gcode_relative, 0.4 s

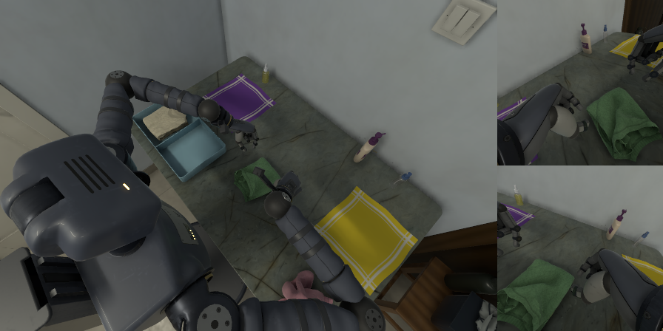R 460 -41 117, 2 37 -93, 100 -3 1, 10, tips 15 29 124, 16 65 125, 7 43 74, -10 41 66, -21 39 59. L 474 143 117, -11 -37 -92, -95 31 -1, 11, tips 15 -29 124, 15 -66 125, 6 -44 74, -10 -40 66, -21 -39 60. Base. Camera 190 -210 876, 27 35 -90, 76 -65 -2

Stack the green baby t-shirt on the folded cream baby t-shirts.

T1 G91 G1 X8.6 Y-2.5 Z-0.1 A0.0 B0.3 C0.0 S9.9
T2 G91 G1 X7.9 Y0.2 Z-0.2 A0.1 B0.3 C-0.1 S11.1
